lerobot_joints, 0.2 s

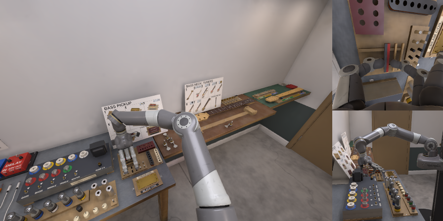R joints -1 69 68 75 -85 103 -167, 537 368 23, -21 -9 -97, -90 -36 23, 12, tips 0 -19 158, 30 125 157, 0 16 160, -30 125 157. Torso joints 744. Base. Camera 28 153 745, 81 -4 -58, -5 -100 0
{"j1.pos": -1.4, "j2.pos": 68.7, "j3.pos": 67.9, "j4.pos": 75.2, "j5.pos": -85.3, "j6.pos": 102.7, "j7.pos": -166.6, "grip.pos": 8, "thumb_x.pos": 0.0, "thumb_y.pos": -19.4, "thumb_z.pos": 157.6, "index_x.pos": 30.3, "index_y.pos": 124.8, "index_z.pos": 156.9, "middle_x.pos": 0.0, "middle_y.pos": 16.4, "middle_z.pos": 159.6, "ring_x.pos": -30.3, "ring_y.pos": 124.9, "ring_z.pos": 156.8, "t1.pos": 744.3, "forward.pos": 0.0, "left.pos": 0.0, "turn_left.pos": 0.0}

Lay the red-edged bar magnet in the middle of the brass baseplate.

{"j1.pos": -1.5, "j2.pos": 69.2, "j3.pos": 67.6, "j4.pos": 75.2, "j5.pos": -85.3, "j6.pos": 102.2, "j7.pos": -166.3, "grip.pos": 8, "thumb_x.pos": 0.0, "thumb_y.pos": -19.7, "thumb_z.pos": 158.1, "index_x.pos": 30.3, "index_y.pos": 124.6, "index_z.pos": 157.0, "middle_x.pos": 0.0, "middle_y.pos": 16.1, "middle_z.pos": 159.3, "ring_x.pos": -30.3, "ring_y.pos": 126.1, "ring_z.pos": 156.2, "t1.pos": 744.3, "forward.pos": 0.1, "left.pos": 0.0, "turn_left.pos": 0.0}
